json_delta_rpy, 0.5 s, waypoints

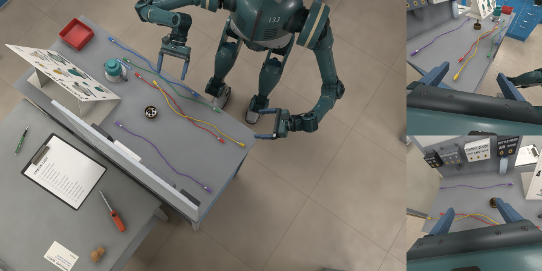R 446 -245 1109, 80 9 -60, 5 -100 -8, 94. L 460 164 991, 20 -85 -48, -98 -15 -14, 110. Base. Camera 1024 116 2431, -28 -10 -95, -39 92 2

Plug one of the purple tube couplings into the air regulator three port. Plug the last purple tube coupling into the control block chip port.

{"right": {"position": {"x": 37.7, "y": 32.1, "z": 3.7}, "rotation": {"roll": -2.1, "pitch": 2.0, "yaw": -23.9}, "grip": 0.70}, "left": {"position": {"x": -0.1, "y": 0.2, "z": 0.0}, "rotation": {"roll": -0.1, "pitch": 0.0, "yaw": 0.0}}}
